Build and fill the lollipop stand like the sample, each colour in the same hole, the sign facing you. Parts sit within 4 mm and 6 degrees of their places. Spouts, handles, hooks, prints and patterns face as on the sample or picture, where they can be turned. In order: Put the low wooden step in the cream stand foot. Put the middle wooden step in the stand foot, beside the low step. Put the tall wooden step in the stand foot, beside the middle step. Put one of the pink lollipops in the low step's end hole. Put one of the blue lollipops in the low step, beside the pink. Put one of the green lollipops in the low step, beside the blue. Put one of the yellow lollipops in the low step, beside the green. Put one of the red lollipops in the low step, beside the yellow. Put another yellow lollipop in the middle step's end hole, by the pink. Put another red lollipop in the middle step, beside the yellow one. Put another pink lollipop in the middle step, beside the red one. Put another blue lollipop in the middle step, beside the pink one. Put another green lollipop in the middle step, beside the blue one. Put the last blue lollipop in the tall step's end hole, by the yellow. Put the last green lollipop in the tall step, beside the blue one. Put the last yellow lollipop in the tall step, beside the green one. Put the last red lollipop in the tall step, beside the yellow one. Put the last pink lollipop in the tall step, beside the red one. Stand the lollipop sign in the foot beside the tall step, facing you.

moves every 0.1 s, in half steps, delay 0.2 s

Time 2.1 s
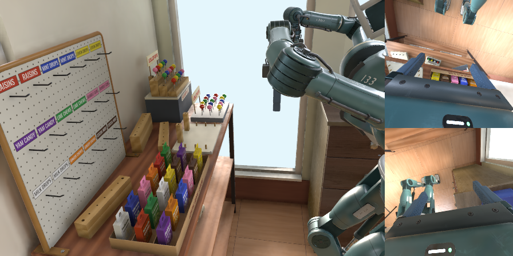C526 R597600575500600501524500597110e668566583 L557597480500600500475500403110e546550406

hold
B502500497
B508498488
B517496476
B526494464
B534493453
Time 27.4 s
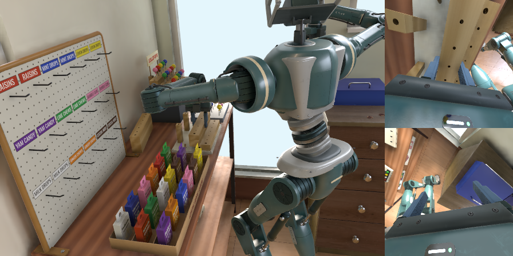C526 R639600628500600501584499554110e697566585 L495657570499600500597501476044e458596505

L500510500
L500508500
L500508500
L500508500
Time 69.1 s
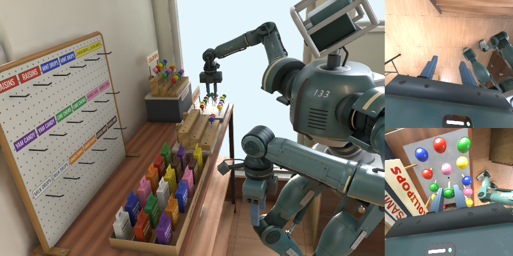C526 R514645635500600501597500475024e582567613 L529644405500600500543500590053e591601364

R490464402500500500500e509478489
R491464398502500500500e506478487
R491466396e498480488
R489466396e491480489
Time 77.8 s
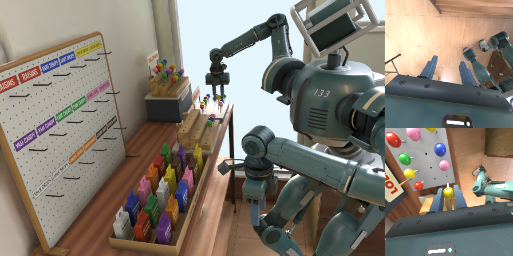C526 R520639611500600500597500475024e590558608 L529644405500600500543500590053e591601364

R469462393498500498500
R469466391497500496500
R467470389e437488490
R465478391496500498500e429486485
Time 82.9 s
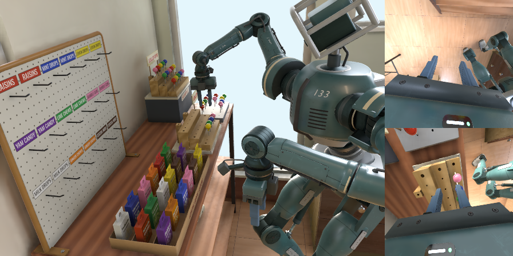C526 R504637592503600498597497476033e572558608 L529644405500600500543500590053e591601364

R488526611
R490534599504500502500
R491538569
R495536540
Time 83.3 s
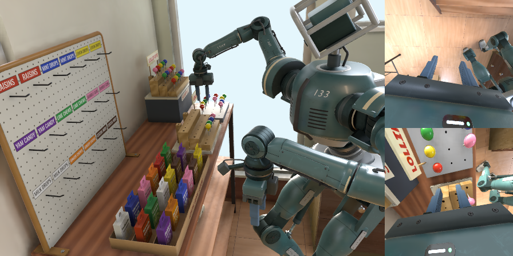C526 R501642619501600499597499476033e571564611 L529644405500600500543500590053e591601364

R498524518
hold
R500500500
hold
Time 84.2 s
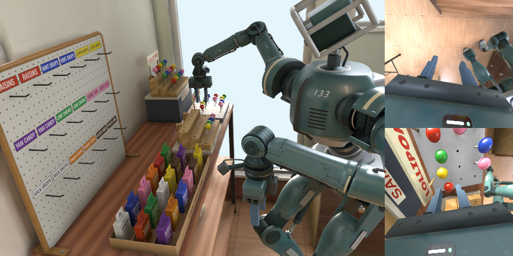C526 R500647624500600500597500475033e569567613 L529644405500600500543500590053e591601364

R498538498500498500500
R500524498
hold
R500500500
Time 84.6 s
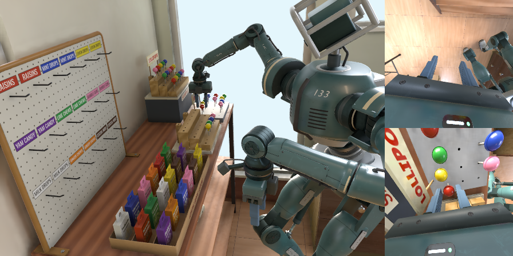C526 R500655623500600500597500476033e567570614 L529644405500600500543500590053e591601364

R500498500500500500489
hold
hold
hold
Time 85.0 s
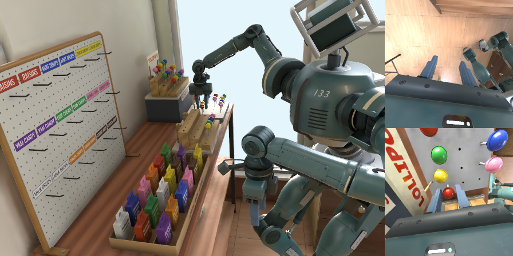C526 R500656623500600500597500476025e567569614 L529644405500600500543500590053e591601364

R500500500500500500496
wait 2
R500480502
R502456500
R503430494
R502416480
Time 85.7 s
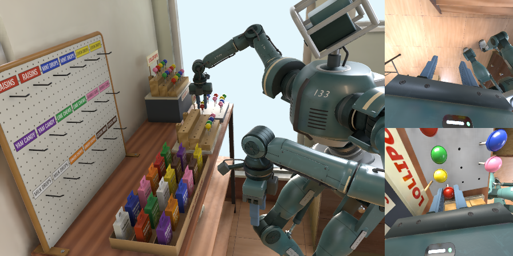C526 R500652623500600500597500476024e568568613 L529644405500600500543500590053e591601364

R500420450498500500500
R500434419498500498500
R501450397
R499464391498500498500e496470481
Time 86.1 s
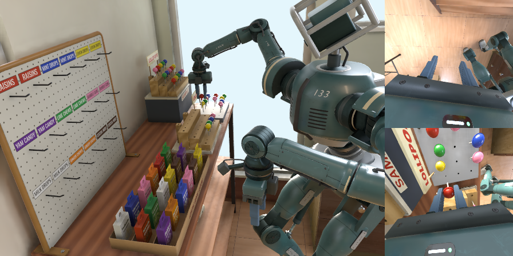C526 R501637616500600500597500476024e572561610 L529644405500600500543500590053e591601364

R500472387496500498500e488474480
R500474385496500498500
R502476385498500498500
R502478387496500498500
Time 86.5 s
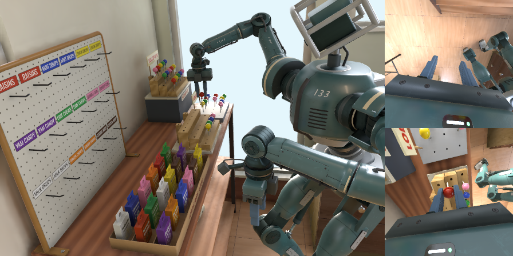C526 R501630593502600499597498477024e570555606 L529644405500600499543500590053e591601364

R504482388496500498500e466480478
R504488386496502498500e459476471
R504510390496502498500e450478466
R505536398496500498500
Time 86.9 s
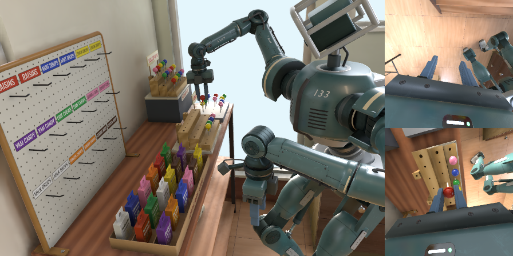C526 R502625569504600499597495477024e563550601 L529644405500600499543500590053e591601364

R503566424
R502584452498500500500
R499576478
R499558492
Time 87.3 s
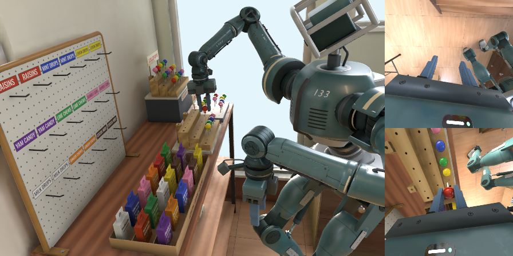C526 R503637550506600498597493477024e551549595 L529644405500600500543500590053e591601364

R498530498
R500510500
hold
hold
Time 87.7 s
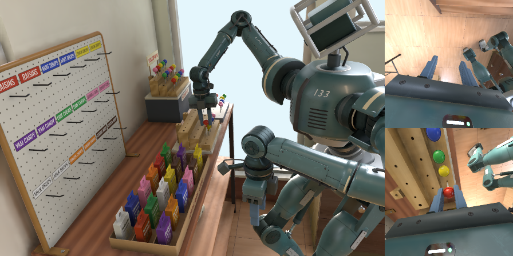C526 R503645549506600497597493477024e547551594 L529644405500600500543500590053e591601364

R500502500
R500504500
R500508500
R500510500
R500512500
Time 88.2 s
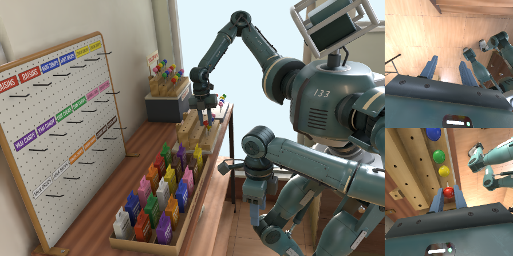C526 R503645549506600497597493477024e547552594 L529644405500600500543500590053e591601364

R500512500
R500512500
R500512500
R500512500
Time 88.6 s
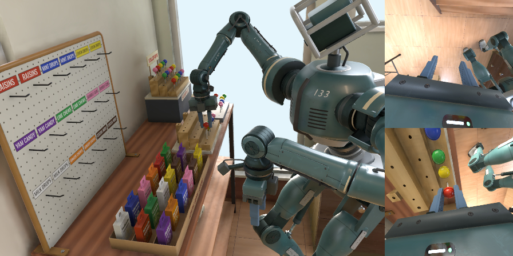C526 R503648549506600497597493477024e545552594 L529644405500600500543500590053e591601364

R500510500e493498493
R500510500
R500510500
R500510500
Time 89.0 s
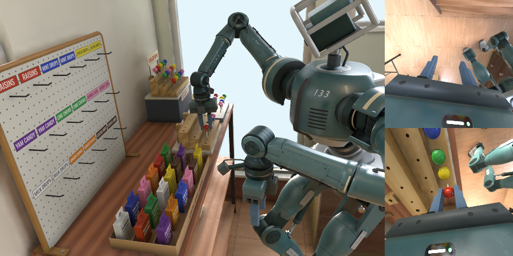C526 R503650548506600497597493477024e544552593 L529644405500600500543500590053e591601364

R500510500
R500510500
R500510500500500498500
R500508500
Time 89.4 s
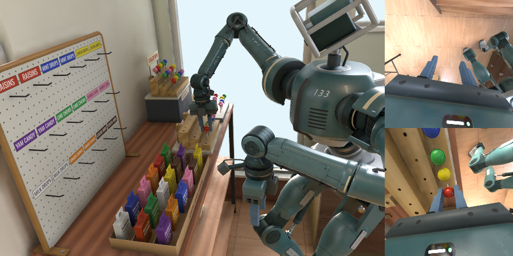C526 R503653548506600497597493477024e543553592 L529644405500600500543500590053e591601364

hold
hold
R500500500
hold
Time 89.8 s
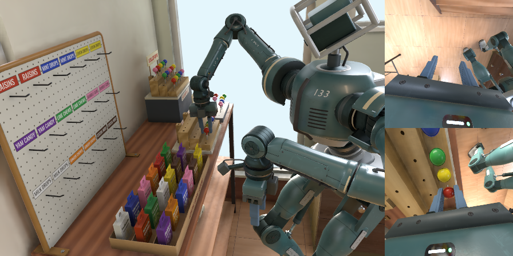C526 R503654548507600497597492477024e542554592 L529644405500600500543500590053e591601364

R500500500500500500510
R500500500500500500509
hold
hold
hold
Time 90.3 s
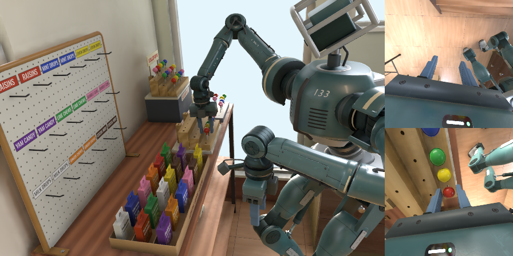C526 R503654548507600497597492477033e542554592 L529644405500600500543500590053e591601364

hold
R500480500
R500460502
R501448510
R503448525
R507458555500500502500
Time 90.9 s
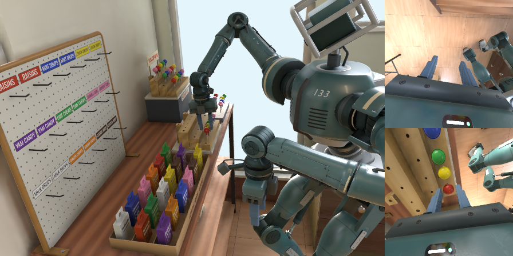C526 R503647549507600497597493477033e546552594 L529644405500600500543500590053e591601364

R510470584e572502537
R512484600502500502500
R511492608504500502500
R507500610504500502500
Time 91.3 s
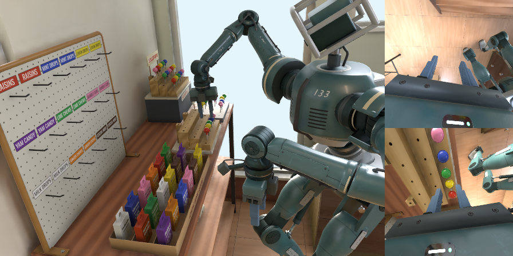C526 R505640565505600497597494476033e560552601 L529644405500600500543500590053e591601364

R502504611502500502500
R498506613502500502500
R496508614504500502500
R494512612
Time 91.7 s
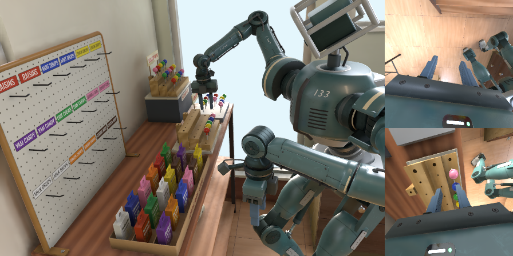C526 R505640588503600497597496476033e570555606 L529644405500600500543500590053e591601364

R492514610504500502500
R490514610
R490514610
R489516603502500502500
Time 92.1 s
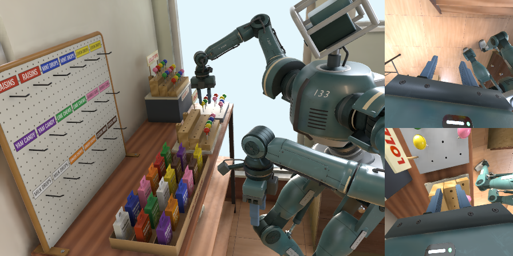C526 R503643614501600499597498476033e572560609 L529644405500600500543500590053e591601364

R490518596
R493518574
R496516550502500500500
R497510524
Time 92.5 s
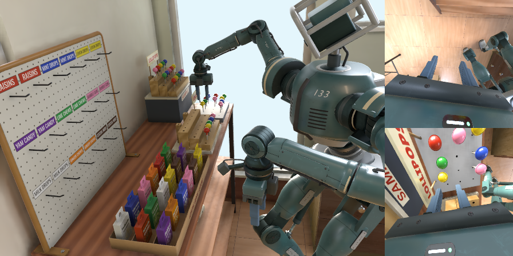C526 R502646630500600499597499476033e570566612 L529644405500600500543500590053e591601364

hold
hold
hold
hold
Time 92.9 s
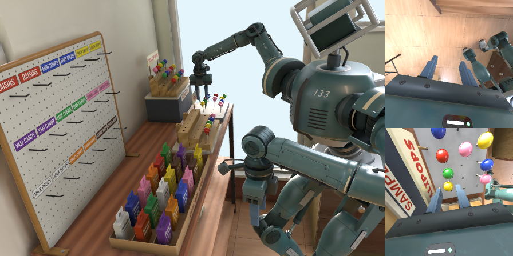C526 R501647633500600500597500476033e569568613 L529644405500600500543500590053e591601364

R498518500
R498536502
R498544500
R500538500
R500524500
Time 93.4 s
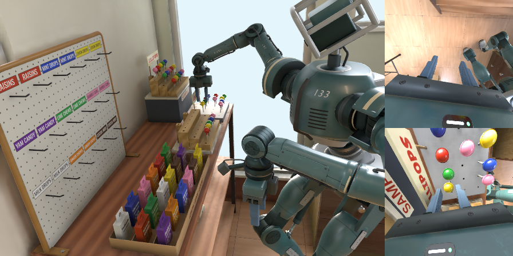C526 R501653634500600500597500476033e567570614 L529644405500600500543500590053e591601364

hold
hold
R500500498500500500489
hold
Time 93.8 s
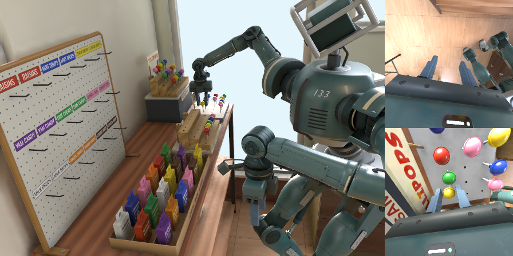C526 R501656634500600500597500476033e566571614 L529644405500600500543500590053e591601364

R500500500
hold
R500498502500500500497
R500498500500500500497
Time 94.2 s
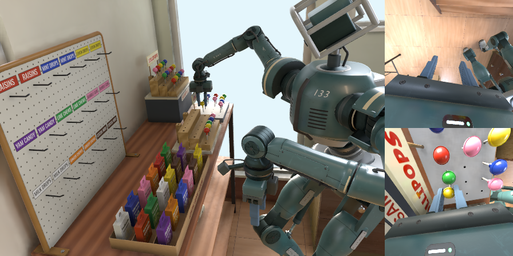C526 R501656633500600500597500476024e566571614 L529644405500600500543500590053e591601364

R500500500
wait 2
R500480502
R500460502
R500450502
R501452494
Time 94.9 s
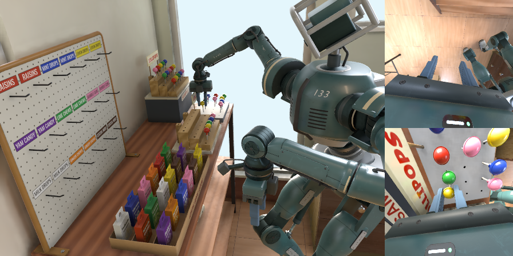C526 R501652634500600500597500476024e567570614 L529644405500600500543500590053e591601364

R507454473500500502500
R515450447
R518448424501500504500
R516452407
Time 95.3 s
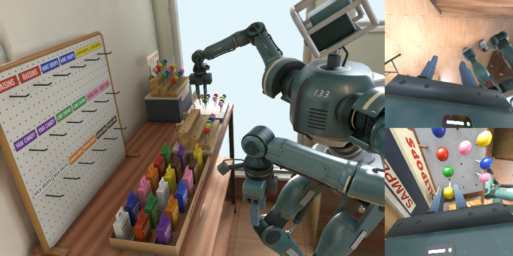C526 R502643630499600500597501476024e572564611 L528644405500600500543500590053e591601364

R507466396500500504500e521456474
R495482393e503466478
R487498394500500504500e484478482
R482508401
